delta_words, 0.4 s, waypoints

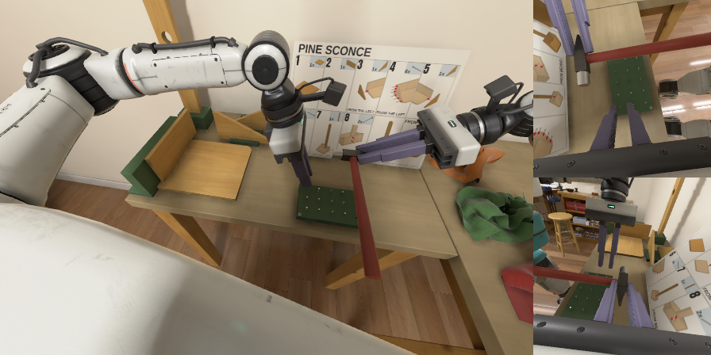R 225 297 300, -86 50 13, 15 0 99, 20. L 95 339 266, 36 93 -7, -19 0 -98, 21. Base. Head 20 52. Camera 415, 0 79 62, 100 0 0

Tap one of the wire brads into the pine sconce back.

R up 1 tipaway 0 close 20 L right 5 down 15 near 1 tipaway 0 B500500500 E499500
